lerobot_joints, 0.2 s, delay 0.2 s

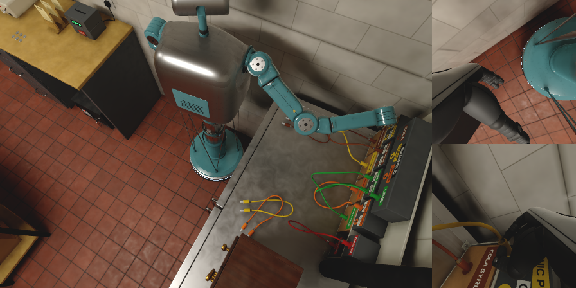R joints -48 53 91 69 75 -74 -63, 90 -821 1216, -5 -36 -93, 99 -15 1, 3, tips 17 34 106, 18 59 108, 6 45 62. L joints 6 6 -33 25 18 -39 25, 93 230 657, -75 -4 -66, -65 -16 75, 96, tips 15 12 123, 21 -106 124, 4 -106 125. Torso joints 525. Base. Camera -676 -402 2282, 33 20 -92, 41 -91 -5
{"right_j1.pos": -48.4, "right_j2.pos": 52.7, "right_j3.pos": 90.8, "right_j4.pos": 68.6, "right_j5.pos": 75.0, "right_j6.pos": -74.0, "right_j7.pos": -63.5, "right_grip.pos": 3, "right_thumb_x.pos": 17.4, "right_thumb_y.pos": 33.7, "right_thumb_z.pos": 105.8, "right_index_x.pos": 18.2, "right_index_y.pos": 58.6, "right_index_z.pos": 107.7, "right_middle_x.pos": 6.4, "right_middle_y.pos": 45.4, "right_middle_z.pos": 62.4, "left_j1.pos": 5.5, "left_j2.pos": 6.1, "left_j3.pos": -33.1, "left_j4.pos": 24.5, "left_j5.pos": 17.6, "left_j6.pos": -38.8, "left_j7.pos": 25.2, "left_grip.pos": 100, "left_thumb_x.pos": 15.2, "left_thumb_y.pos": 12.0, "left_thumb_z.pos": 123.1, "left_index_x.pos": 21.2, "left_index_y.pos": -105.7, "left_index_z.pos": 124.2, "left_middle_x.pos": 4.1, "left_middle_y.pos": -106.2, "left_middle_z.pos": 125.3, "t1.pos": 525.4, "forward.pos": 0.0, "left.pos": 0.0, "turn_left.pos": 0.0}

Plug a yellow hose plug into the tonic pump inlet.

{"right_j1.pos": -48.1, "right_j2.pos": 54.6, "right_j3.pos": 90.8, "right_j4.pos": 64.7, "right_j5.pos": 75.2, "right_j6.pos": -73.5, "right_j7.pos": -65.6, "right_grip.pos": 0, "right_thumb_x.pos": 20.3, "right_thumb_y.pos": 47.9, "right_thumb_z.pos": 98.8, "right_index_x.pos": 21.2, "right_index_y.pos": 43.6, "right_index_z.pos": 97.7, "right_middle_x.pos": 6.4, "right_middle_y.pos": 45.4, "right_middle_z.pos": 62.3, "left_j1.pos": 5.4, "left_j2.pos": 6.1, "left_j3.pos": -33.1, "left_j4.pos": 24.8, "left_j5.pos": 17.4, "left_j6.pos": -39.0, "left_j7.pos": 25.4, "left_grip.pos": 100, "left_thumb_x.pos": 15.2, "left_thumb_y.pos": 12.0, "left_thumb_z.pos": 123.1, "left_index_x.pos": 21.2, "left_index_y.pos": -105.6, "left_index_z.pos": 124.2, "left_middle_x.pos": 4.1, "left_middle_y.pos": -106.2, "left_middle_z.pos": 125.3, "t1.pos": 525.4, "forward.pos": 0.0, "left.pos": -0.1, "turn_left.pos": 0.0}
